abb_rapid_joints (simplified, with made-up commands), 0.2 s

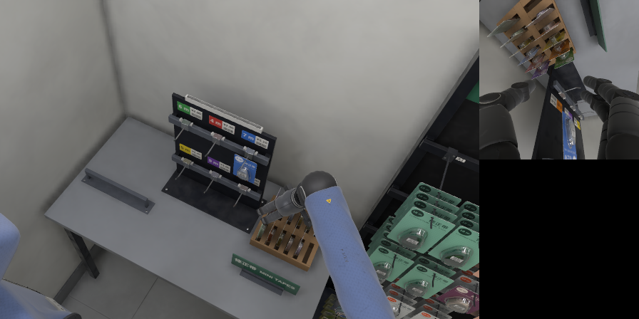R joints 122 64 -123 111 -60 14 -10, 745 -384 275, 22 31 -93, -85 53 -3, 87, tips 0 -56 176, 15 54 178, -15 54 178. Torso joints 630. Base. Camera 31 -493 1533, 53 20 -82, 45 -89 8
MoveAbsJ [122.1,64.4,-123.1,111.5,-59.6,13.8,-9.6], v10, fine, tool0;
g_MoveTo 87.0;
Set_thumb [0.0,-55.7,176.3];
Set_index [15.2,54.0,177.7];
Set_middle [-15.2,53.6,177.9];
Set_torso [630.4];
Set_base [0.0,0.0,0.0];

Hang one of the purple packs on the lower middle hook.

MoveAbsJ [120.1,66.0,-124.4,106.3,-59.0,18.0,-24.8], v300, fine, tool0;
g_MoveTo 87.5;
Set_thumb [0.0,-55.9,176.3];
Set_index [15.2,54.3,177.7];
Set_middle [-15.2,53.2,177.9];
